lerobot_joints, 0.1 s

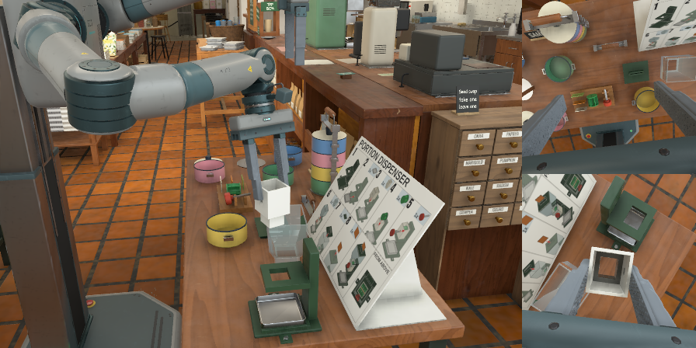R joints 66 67 -70 114 67 -97 112, 545 -468 231, 9 -24 -97, -93 -37 0, 53. L joints 106 -3 -90 59 104 -97 63, 663 -103 458, 0 0 -100, 0 -100 0, 128. Torso joints 795. Base. Camera 418 -1348 624, 11 92 -37, 99 -12 -2
{"right_j1.pos": 66.0, "right_j2.pos": 66.7, "right_j3.pos": -70.1, "right_j4.pos": 113.7, "right_j5.pos": 66.8, "right_j6.pos": -97.2, "right_j7.pos": 112.2, "right_grip.pos": 42, "left_j1.pos": 106.0, "left_j2.pos": -3.3, "left_j3.pos": -89.8, "left_j4.pos": 59.0, "left_j5.pos": 104.0, "left_j6.pos": -97.5, "left_j7.pos": 63.4, "left_grip.pos": 100, "t1.pos": 795.4, "forward.pos": 0.0, "left.pos": 0.0, "turn_left.pos": 0.0}

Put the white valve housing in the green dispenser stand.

{"right_j1.pos": 65.5, "right_j2.pos": 70.5, "right_j3.pos": -70.6, "right_j4.pos": 106.5, "right_j5.pos": 67.3, "right_j6.pos": -94.5, "right_j7.pos": 114.4, "right_grip.pos": 34, "left_j1.pos": 106.0, "left_j2.pos": -3.3, "left_j3.pos": -89.8, "left_j4.pos": 59.0, "left_j5.pos": 104.0, "left_j6.pos": -97.5, "left_j7.pos": 63.4, "left_grip.pos": 100, "t1.pos": 795.6, "forward.pos": 0.0, "left.pos": -0.1, "turn_left.pos": 0.0}
